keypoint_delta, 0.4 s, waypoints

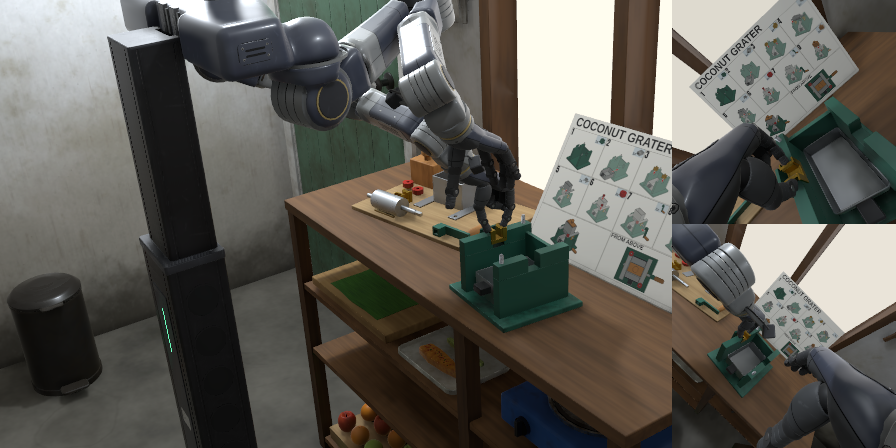R 174 562 1304, -1 100 0, 76 0 65, 96, tips 15 -12 123, 21 106 124, 4 106 125, -13 107 122, -28 104 102. L 242 729 1519, 1 100 -3, -92 0 -38, 12, tips 15 -28 124, 15 -64 126, 7 -45 63, -10 -42 56, -22 -41 51. Base. Camera 870, -4 42 91, 99 10 0

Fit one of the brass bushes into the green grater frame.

R500500500 L500500500496499498504499502t501503500i500495500m500501505r500501504l500500503
